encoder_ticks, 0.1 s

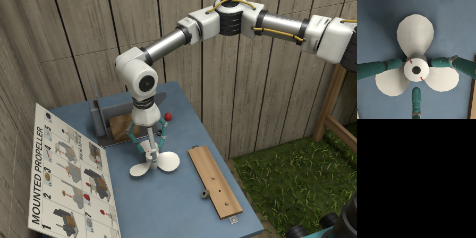R joints 104 55 -109 73 -82 80 50, 623 -369 834, 0 0 -100, -84 54 0, 55, tips 0 -33 200, 30 17 199, -29 17 199. Torso joints 276. Base. Camera 729 330 1583, -21 -72 -66, -95 32 -5
3228,2672,813,2883,1110,2958,2618,55,0,-33,200,30,17,199,-29,17,199,276,0,0,2048

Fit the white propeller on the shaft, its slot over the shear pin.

3208,2670,811,2879,1105,2938,2617,46,0,-29,200,26,15,199,-26,15,199,276,0,0,2048
